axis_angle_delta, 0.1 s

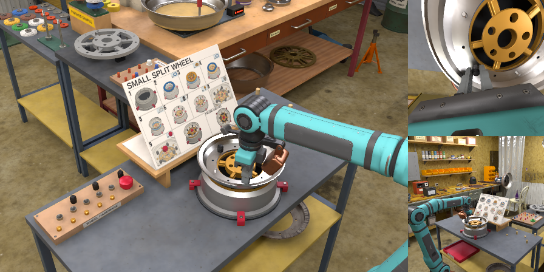R 414 162 106, 0 0 -100, 60 -80 0, 17. Base. Camera -378 736 986, 70 -38 -60, -46 -89 2

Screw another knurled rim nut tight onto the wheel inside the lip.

position: 0.0 -0.1 0.0; rotation: 0.00 0.00 1.00 11.5; gripper: 2.7
base: 0.0 0.0 0.0
